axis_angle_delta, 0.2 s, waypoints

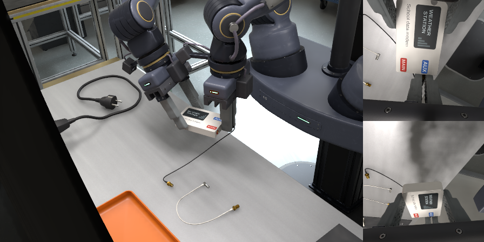R 496 15 939, -21 46 -86, -91 -41 0, 59. L 452 87 933, 0 1 -100, -91 -42 -1, 4. Camera 873 585 1422, -43 -69 -59, -81 58 -8

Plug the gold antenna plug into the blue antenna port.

right position: 0.1 -0.1 0.0; rotation: -0.83 -0.45 0.33 0.3; gripper: 5.0
left position: 0.0 0.1 0.0; rotation: 0.93 0.33 0.14 0.2; gripper: 2.0
